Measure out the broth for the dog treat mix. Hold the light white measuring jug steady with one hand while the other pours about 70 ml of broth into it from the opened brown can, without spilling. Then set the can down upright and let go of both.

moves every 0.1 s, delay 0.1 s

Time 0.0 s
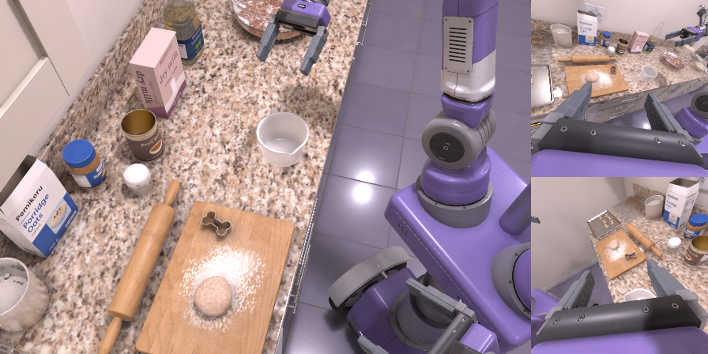C555 R505660428458550424417514555094e579602424 L540656302440543567569486571094e638602292

hold
R497501501500501500500 L499501504
R492502502500502501500 L497503510499500500500
R482505504500503502500 L493507522498500499500
R472508506500505502500 L489512535498501498500
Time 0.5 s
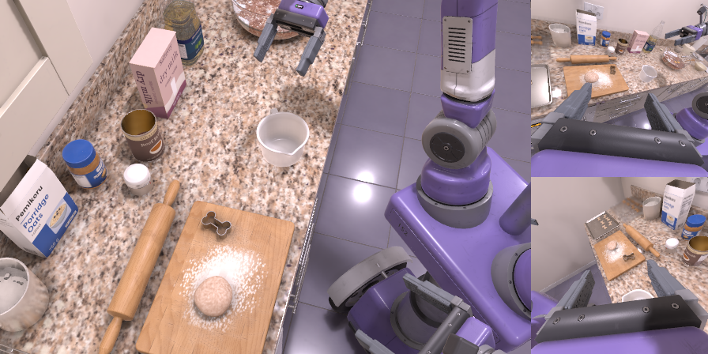C555 R501661429456549425419513557094e577602426 L538658306440545566569487571094e637602293

R465510508500508502500 L486515544497501498500
R463510508500508503500 L486516547497501498500
R464511508500508504500 L487516547497501498500
R464512509500509504500 L486516547496501498500
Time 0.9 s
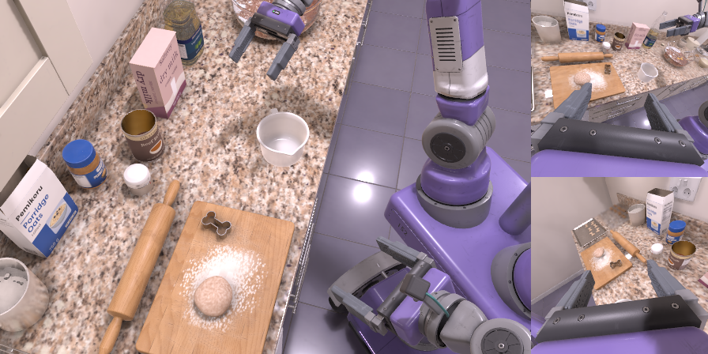C555 R485665432446547430425510565094e570606430 L532665326443549565570487571094e632601294

R463513509500509503500 L486516547496501498500
R463513508500509503500 L485516547497500498500
R464515508500509503500 L486517547497500498500
R465516508500509504500 L486517547496501498500
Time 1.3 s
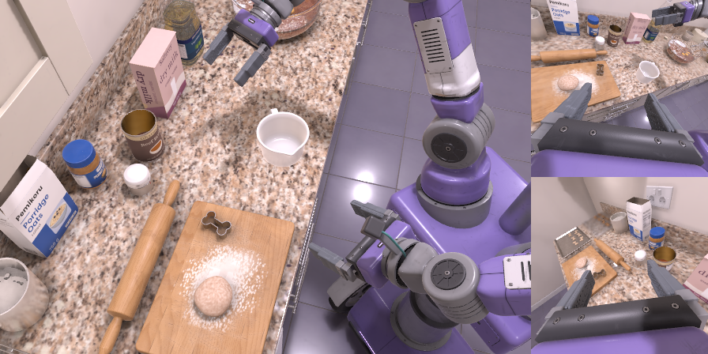C555 R469672435435544438434507574094e562611433 L525672347445555563570489571094e620602297

R466518508500509504500 L486516547496501498500
R468520508500509503500 L486517546497501498500
R469522508500509503500 L486517546497501498500
R470524506500509504500 L485517546496501498500
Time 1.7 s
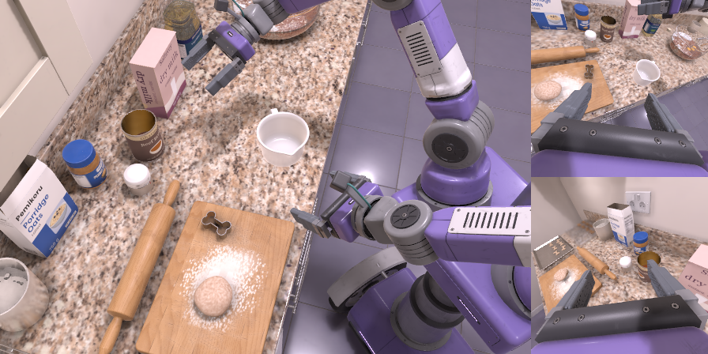C555 R455680438426541447443505582094e554617436 L518680367448560561571490570094e606604304

R472526506500509504500 L485518546496501498500
R475528506500509503500 L486519546496501498460
R477530505500508503500 L486519545496501498460
R479531504500508503500 L486520545496501498460
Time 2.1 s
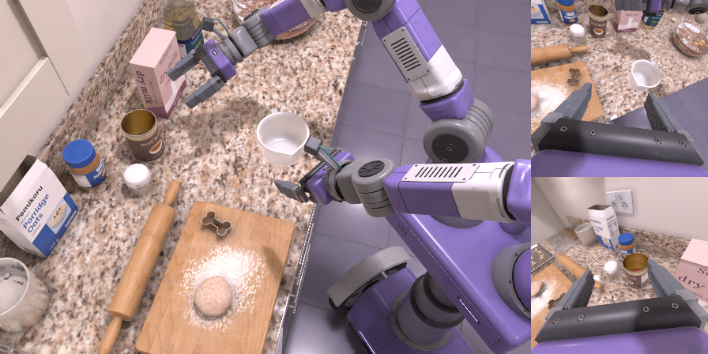C555 R443692439418536456454502589094e545626439 L511688387452566558572492569094e593608320

R482533504500508503500 L485522545495501498500
R484534503500508503500 L486523544495501497460
R487535503500508503500 L486524543494501497462
R489535502500507503500 L486527541494501497500
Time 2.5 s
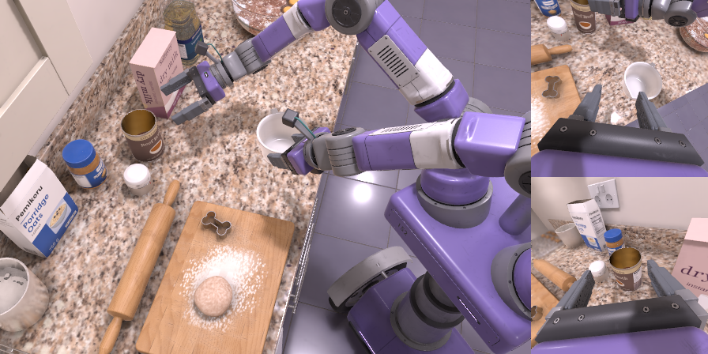C555 R436707441412533466464501593094e538636442 L505698406456572554573494568047e586616344

R491532501500505502500 L488528535494501497500
R493528500 L490528526494501496500
R496521499 L493523517495501497500
R499514499 L496516508
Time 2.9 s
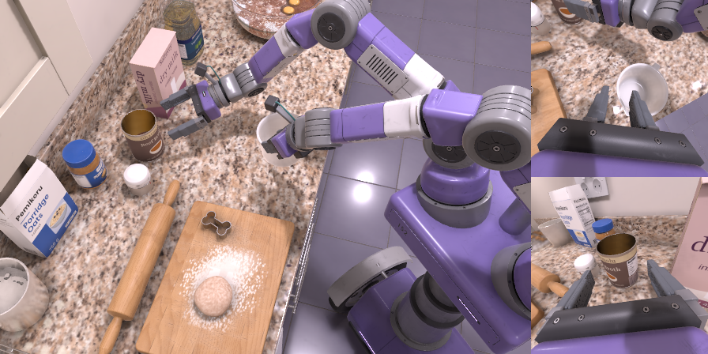C555 R433719441410531470468500595094e533645443 L500710418462579548574495567038e583629362

R500507499500501500500 L499508503
hold
hold
hold
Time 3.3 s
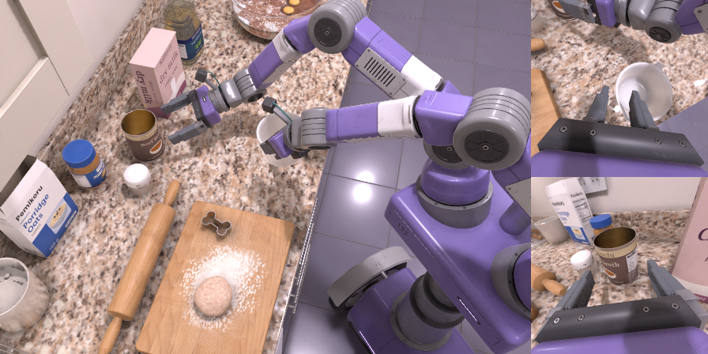C555 R433721441410531471469500595094e533646443 L500712419461579548574496567038e582631362

hold
R495501499 L498504502
R489503497 L496508504
R483507494 L494513507
R479509492 L492516509
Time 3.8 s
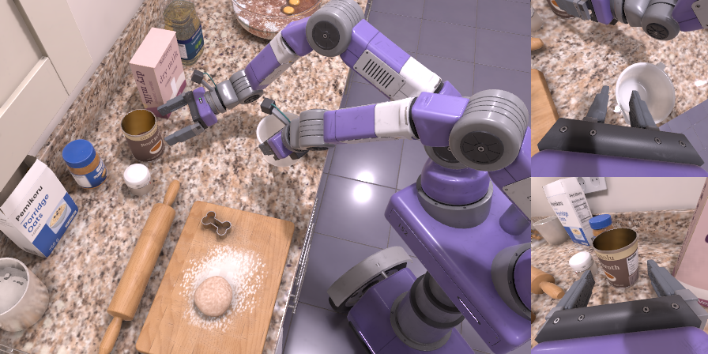C555 R429723439410531471469500595094e530649442 L498715421461579548574496567038e580634364

R477508492 L492518510
R477507493 L492517510
R481506495 L493514509
R485505495 L495511507
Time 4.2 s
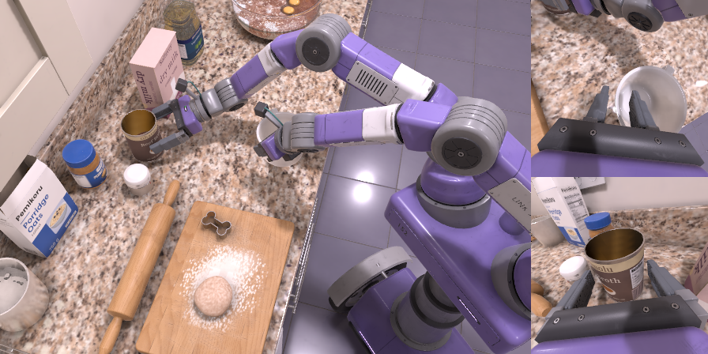C555 R419726436410531470469501595094e526657439 L495722425462579548574496567038e577642367

R490503497 L497507504
R494502499 L498504502
R497501500 L499502501
hold
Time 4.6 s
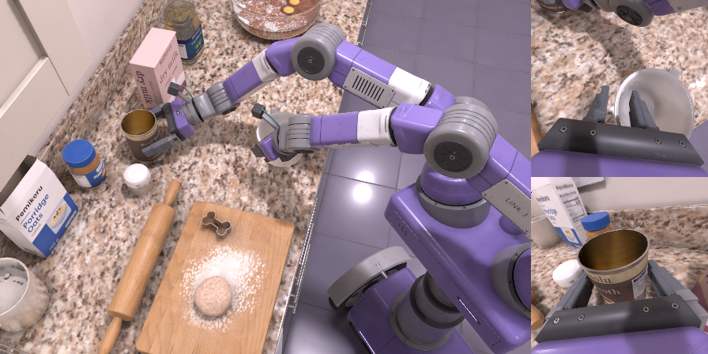C555 R416727435410531471469500595094e524660438 L494725426461579548574496567038e576645368

hold
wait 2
R500500500500500500460 L500500500500500500462
R500500500500500500460
R500500500500500500460
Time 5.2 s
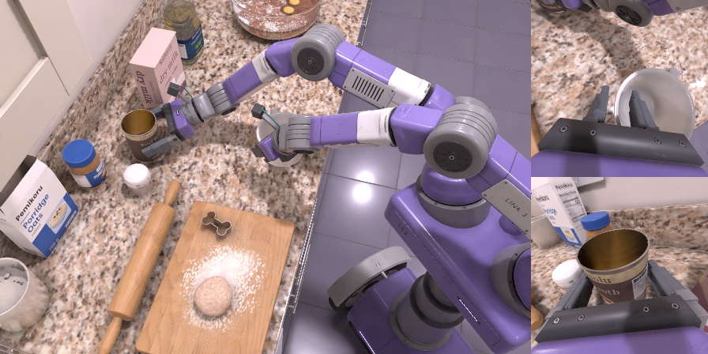C555 R416727435410531471469500595084e524660438 L494725426461579548574496567038e576645368

R500500500500500500460
R500500500500500500490
R500500500500500500490
R500500500500500500490
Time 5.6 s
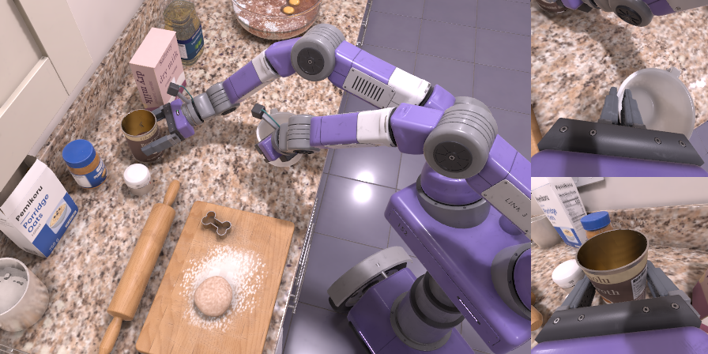C555 R416727435410531471469500595083e524660438 L494725426461579548574496567009e576645368

hold
R502496500
R505491501
R514483505504499502500
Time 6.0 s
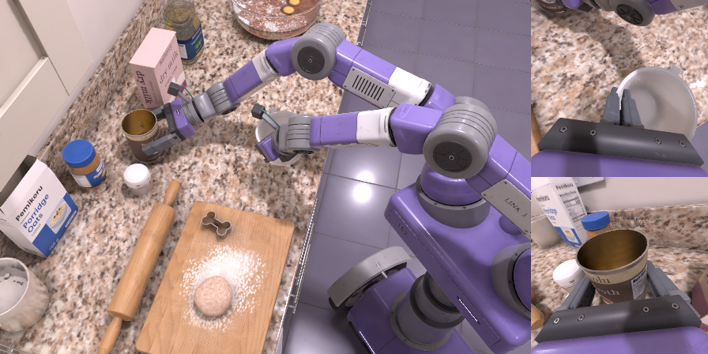C555 R417726435410531471469500595083e525658438 L493725426461579548574496567009e576645368

R528478512510498504500
R539477517514498504500
R544480519515498505500
R546482519516497506500
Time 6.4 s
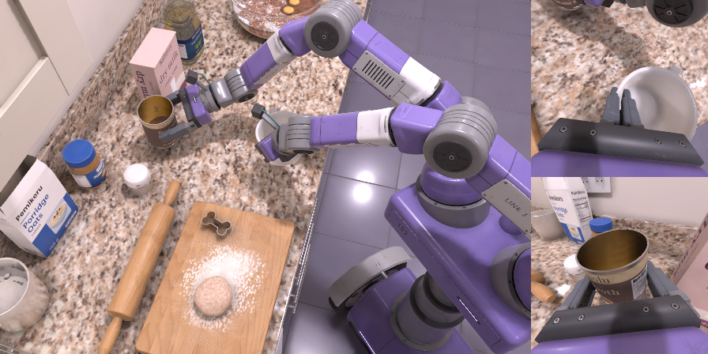C555 R432717442408530474468481593083e533643442 L494725426461579548574496567009e576645368

R547484519517497506500
R547485518517497506500
R548486517517497506500
R548487517517497506500
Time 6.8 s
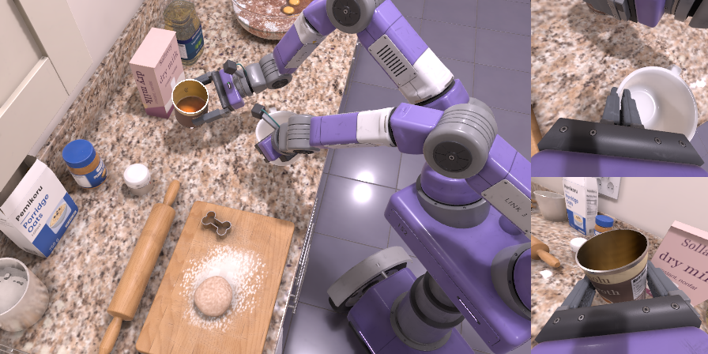C555 R452710450406528478467455583083e543631444 L494725426461579548574496567009e576645368

R549488516518497507500
R549489513518496507500
R549489511517496507500
R548491508517497507500
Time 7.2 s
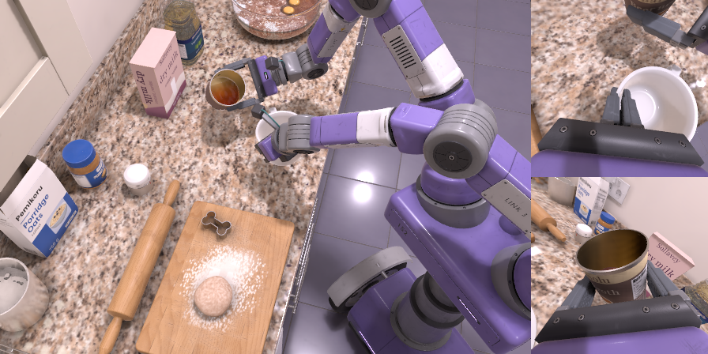C555 R473705457405523480470432567083e552624445 L494725426461579548574496567009e576645368

R547494503516497507500
R541496497514497507500
R532499491510498505500
R521501489507499504500
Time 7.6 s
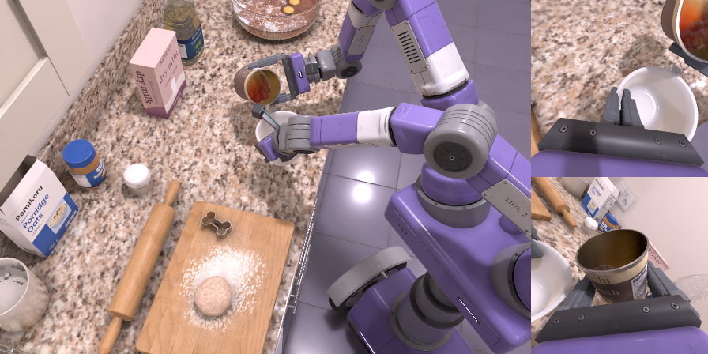C555 R491704456403518482475418551083e557622446 L494725426461579548574496567009e576645368

R511502490505499502500
R505502493502499501500
hold
hold
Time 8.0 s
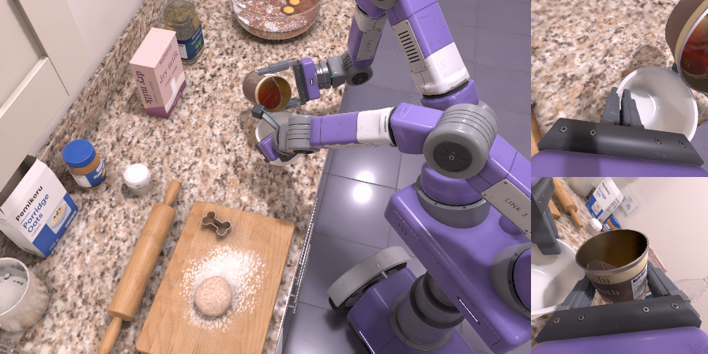C555 R494704454403516481477415547083e557622446 L494725426461579548574496567009e576645368

hold
hold
hold
hold
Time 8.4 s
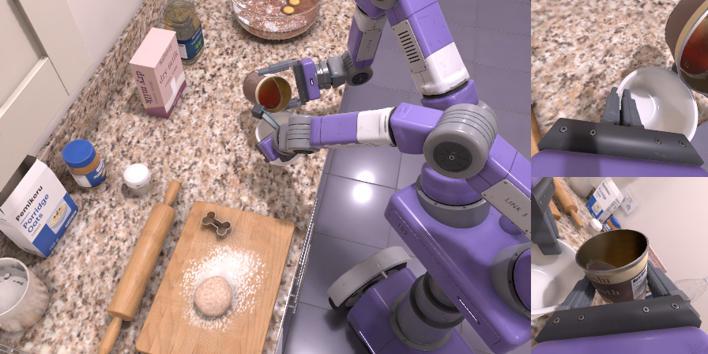C555 R494704454403516481477415547083e557622446 L494725426461579548574496567009e576645368

hold
hold
hold
R500497500504500502500
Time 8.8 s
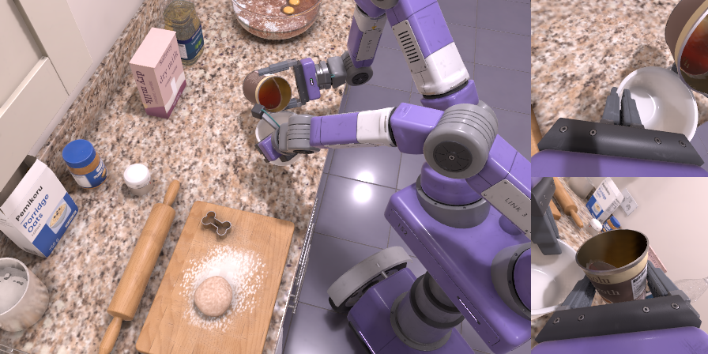C555 R494704454403516481477415547083e557622446 L494725426461579548574496567009e576645368

R500496499507501503500
R500496499508501503500
R500497499507500504500
R501498499507500504500
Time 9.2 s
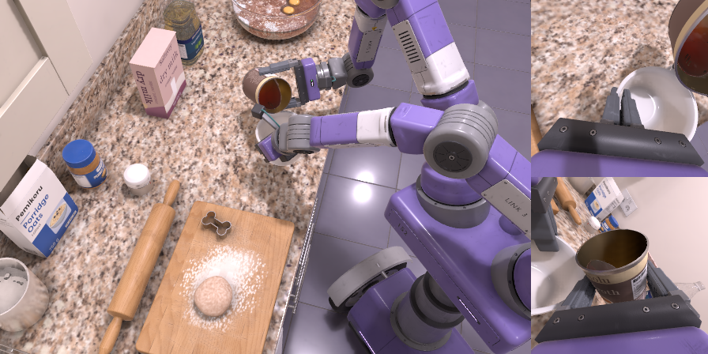C555 R494703453402513484481409538083e557622446 L494725426461579548574496567009e576645368

R501499499507500503500
R501499499507500503500
R501499499506500503500 L500499500
R500499499505500503500e502502504
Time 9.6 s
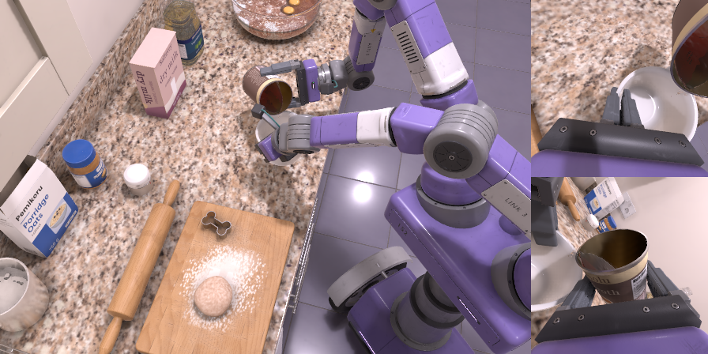C555 R495703453402510485486405529083e556623447 L493725426461579548574496567009e576645368

R500499499505500502500
R501499499505500502500
R501499498505499503500
R501499498505500503500
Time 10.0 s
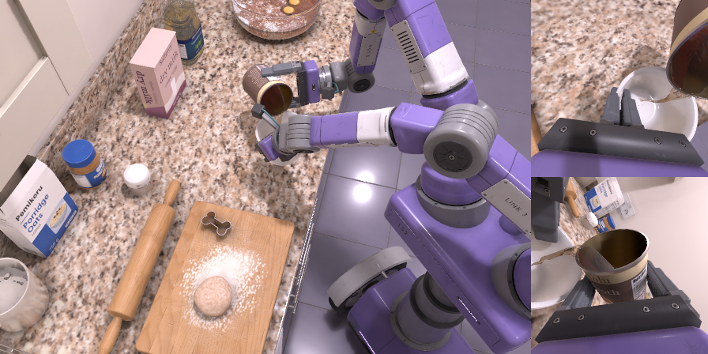C555 R495702452401507485489403522083e556624448 L494725426461579548574496567009e576645368

R501499499505500502500
R500499499505500502500
R500499499505500503500
R500499499503500502500 L500500500
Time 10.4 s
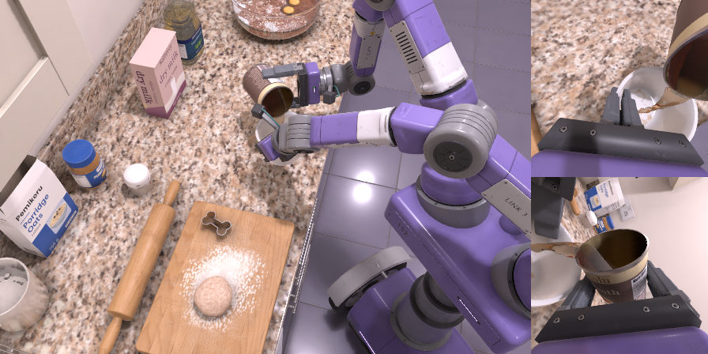C555 R495702452401505486493401514083e556625448 L494725426461579548574496567009e576645368

hold
hold
hold
hold
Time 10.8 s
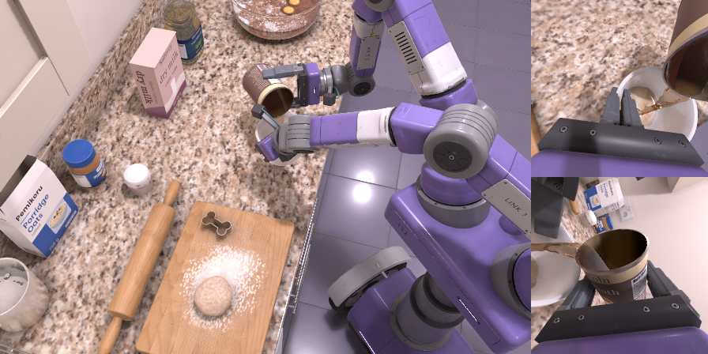C555 R495702452401504486494401513083e556625448 L493725426461579547574496567009e576645368

hold
hold
hold
hold
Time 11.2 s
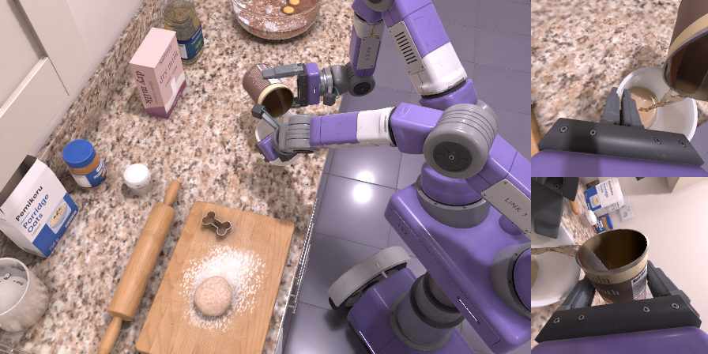C555 R495702452401504486494401514083e556625448 L493725426461579547574496567009e576645368

hold
R500500501498500499500
R500501501495500497500
R499501502490500495500
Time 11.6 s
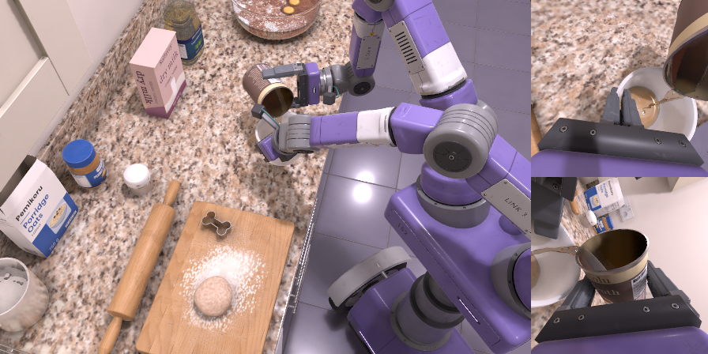C555 R495702452401506486491402517083e556625448 L493725426461579547574496567009e576645368

R499501503487500494500
R499501503487500494500
R500501502489500495500
R500501501494500497500
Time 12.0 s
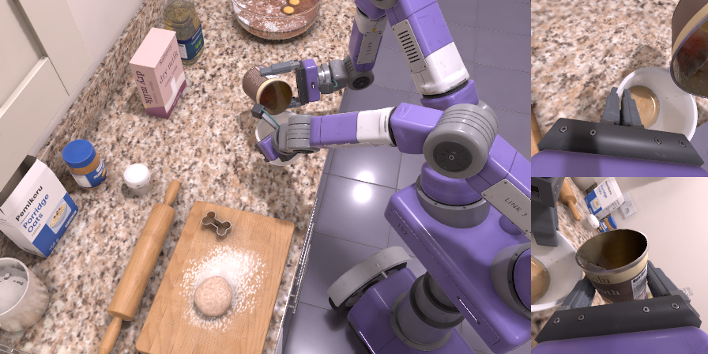C555 R494703453402512484483408535083e558623447 L493725426461579547574496567009e576645368

hold
hold
hold
hold
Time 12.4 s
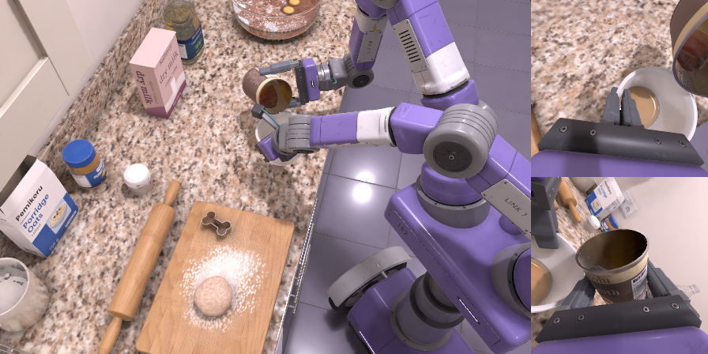C555 R494703453402513484482408536083e558622447 L493725426461579547574496567009e576645368

hold
hold
hold
hold
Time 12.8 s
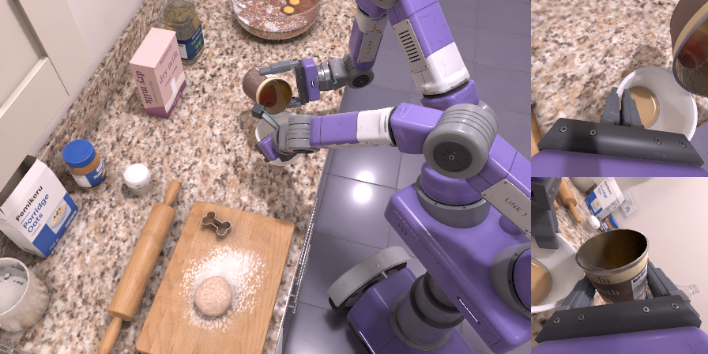C555 R494703453402513484482408536083e558622447 L493725426461579547574496567009e576645368

hold
hold
hold
hold
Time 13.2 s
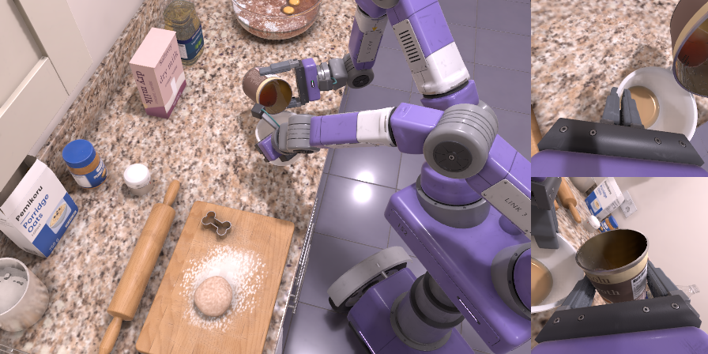C555 R494703453402513484482408536083e558622447 L493725426461579547574496567009e576645368

hold
hold
hold
hold
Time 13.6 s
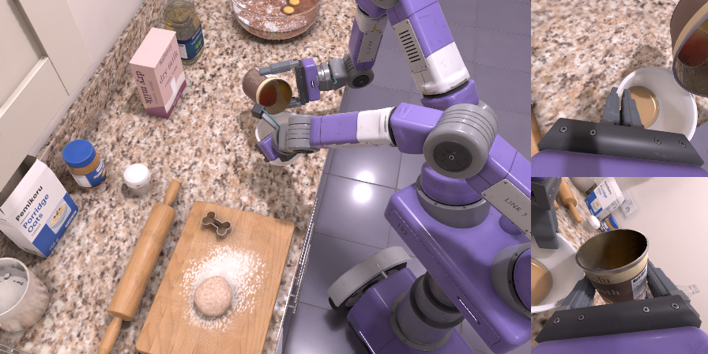C555 R494703453402513484482408536083e558622447 L493725426461579547574496567009e576645368

R496498504497500500500
R489497509495501498500
R476498512491502496500
R464499511487502494500
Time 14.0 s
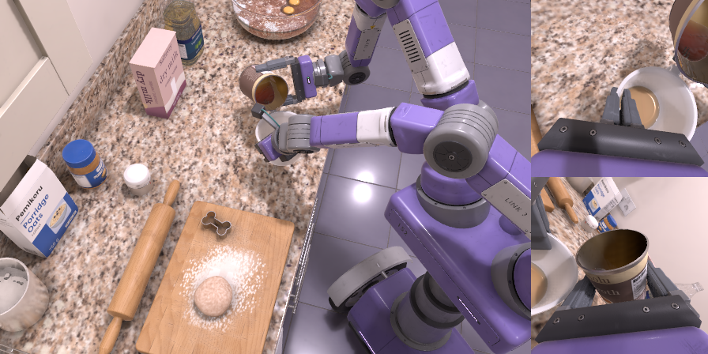C555 R489702456402515484479412543083e557622446 L494725426461579547574496567009e576645368

R459502505485502493500
R458504500484503493500
R458506495483503493500
R458509491483502493500
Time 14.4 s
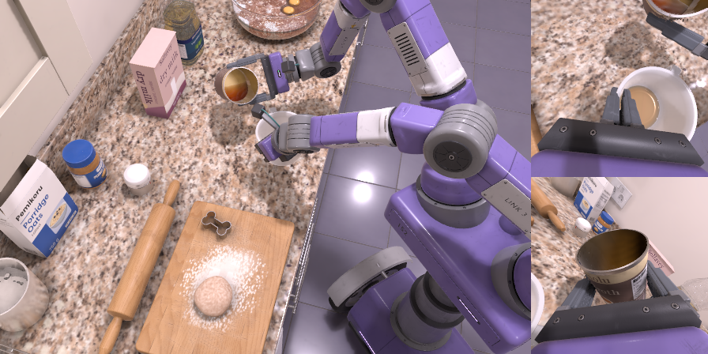C555 R471704457404522482472428563083e552624444 L493725426461579547574496567009e576645368

R458510489483502493500
R459511488483503493500
R459511486483503494500
R459512485483503494500
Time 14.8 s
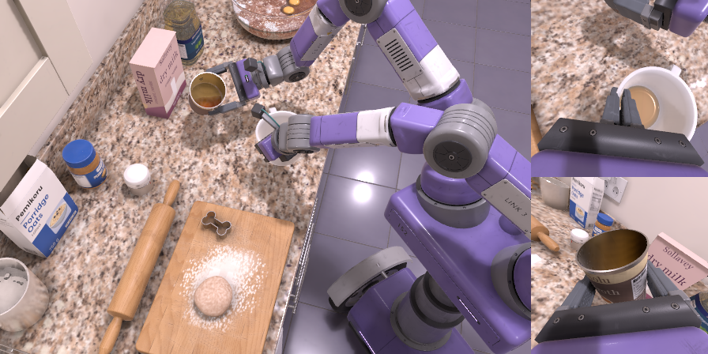C555 R453709451406527479468449580083e544630443 L493725426461579547574496567009e576645368

R458513484483502494500
R458514484483502494500
R459515482483503494500
R459516481483503494500
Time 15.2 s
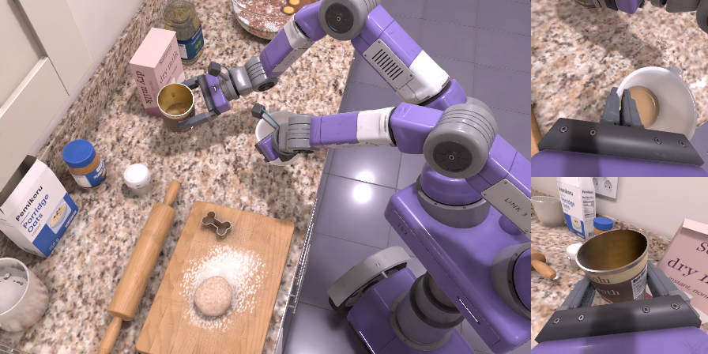C555 R434715444408530475467474591083e535640442 L493725426461579547574496567009e576645368

R460517481484502495500
R464519483485502495500
R472520487488502496500
R480518490492501498500
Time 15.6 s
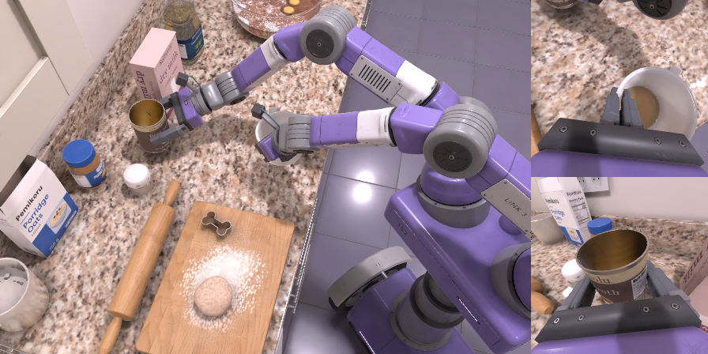C555 R419723436410532471469497595083e527654440 L493725426461579547574496567009e576645368

R488514494
R495510498
R499505500
hold
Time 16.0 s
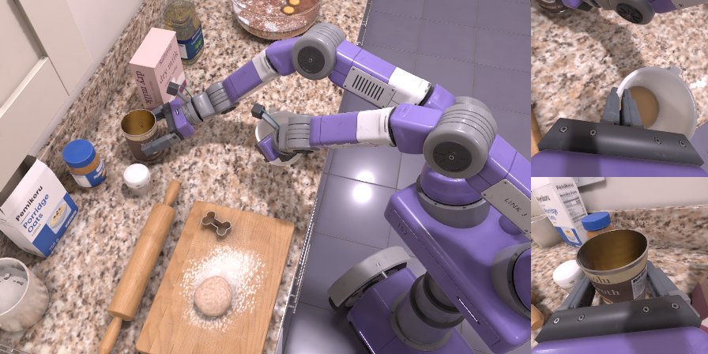C555 R416727435410531470469500595083e525660439 L493725426461579547574496567009e576645368

hold
hold
hold
R500501500500500500511 L500499500500500500522
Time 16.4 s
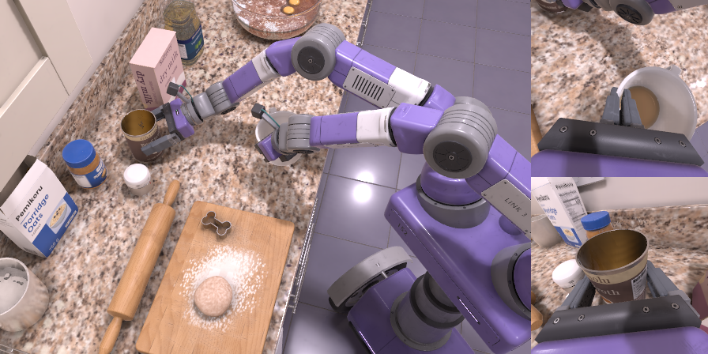C555 R416727435410531470469500595083e525660439 L493725426461579547574496567009e576645368

hold
hold
hold
hold
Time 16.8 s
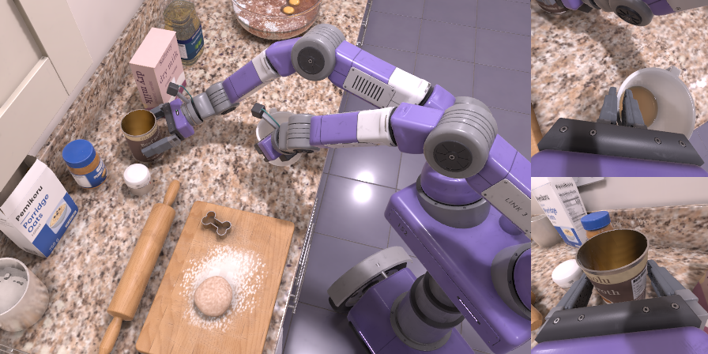C555 R416727435410531470469500595094e524661439 L493724426461579547574496567029e576645368

hold
R501500500
R504498501 L502498498
R508496503 L504494496500500500540
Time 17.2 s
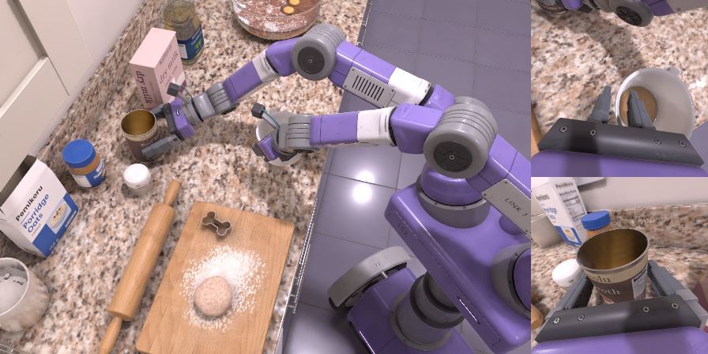C555 R417727435410531470469500595094e525660439 L494724426461579547574496567031e577645368

R516494505 L507486492500500500540
R523491506 L509480488500500500540
R528487508 L511475485500500500540
R530485509 L512472484500500500540
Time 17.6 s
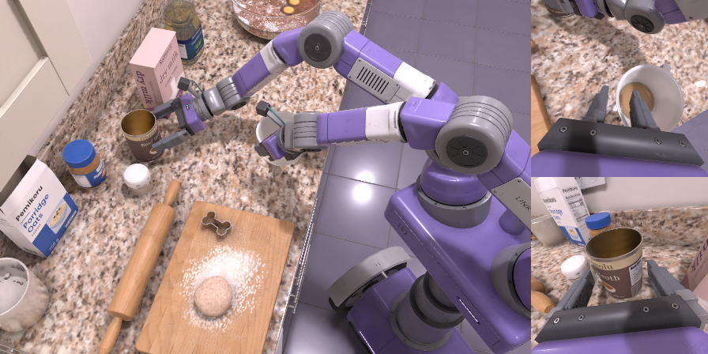C555 R426723438410531470469500595094e530651442 L497716421461579548574496567054e580635364

R530484509 L512471485500500500540
R528484508 L511473486
R520487506 L508480490
R512492504 L504487494
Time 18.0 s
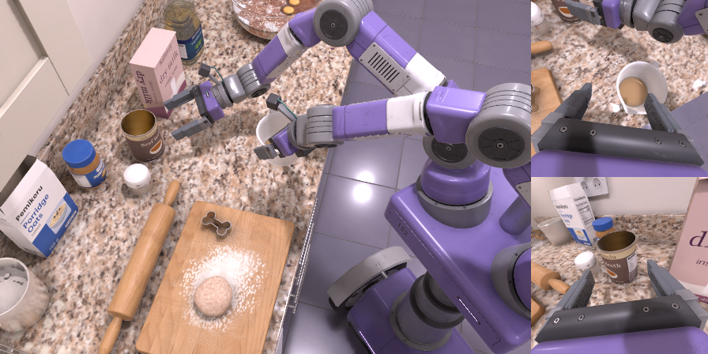C555 R437717442410531471469500595094e536641444 L502705416461579548574496567094e586625359

R505496501
L500499499
hold
hold
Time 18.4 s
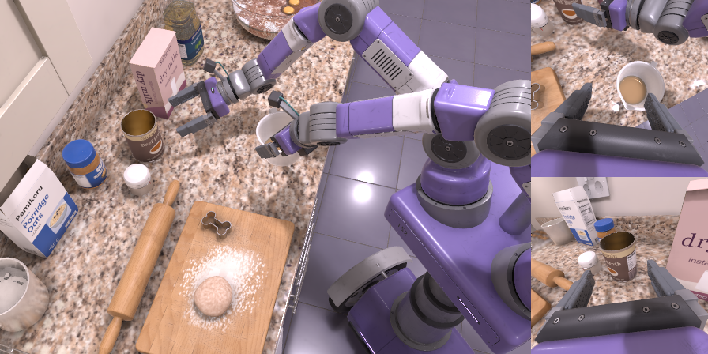C555 R439716442410531470469500595094e537640444 L503703415461579548574496567094e587624359

hold
hold
hold
hold
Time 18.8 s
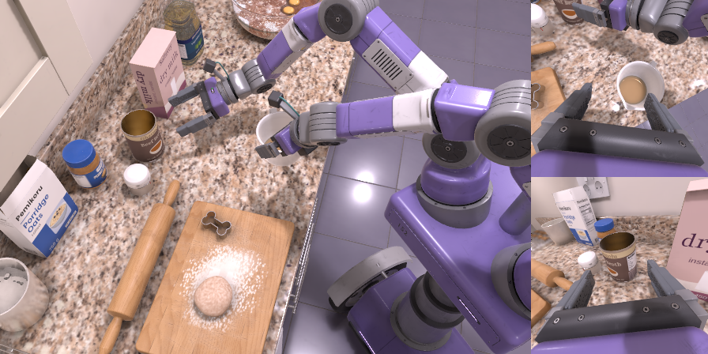C555 R439716442410531470469500595094e537640444 L503703415461579548574496567094e587624359

hold
hold
hold
hold
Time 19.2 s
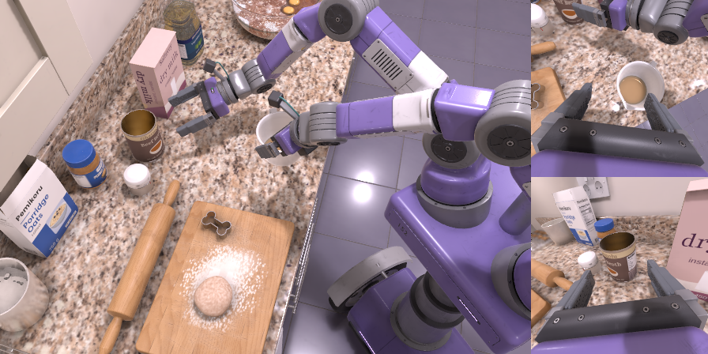C555 R439716442410531470469500595094e537640444 L503703415461579548574496567094e586624359

hold
hold
hold
hold
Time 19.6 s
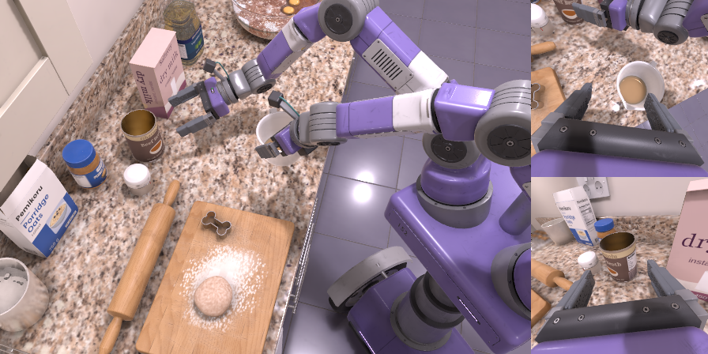C555 R439716442410531470469500595094e537640444 L503703415461579548574496567094e586624359

hold
hold
hold
hold
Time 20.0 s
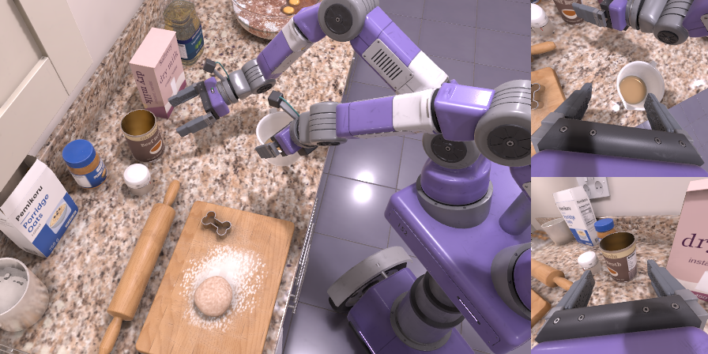C555 R439716442410531470469500595094e537640444 L503703415461579548574496567094e586624359

done
